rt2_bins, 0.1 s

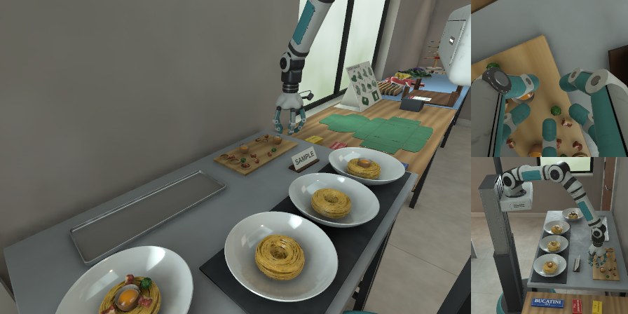R 558 -333 88, -1 0 -100, -7 100 0, 49, tips 0 -32 147, 30 -10 147, 19 27 147, -19 26 147, -30 -10 147. Base. Camera 201 557 456, 51 -73 -46, -83 -56 -3

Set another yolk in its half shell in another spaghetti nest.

0 137 126 124 128 128 130 176 128 128 128 128 128 128 128 128 128 128 128 128 128 128 128 128 128 128
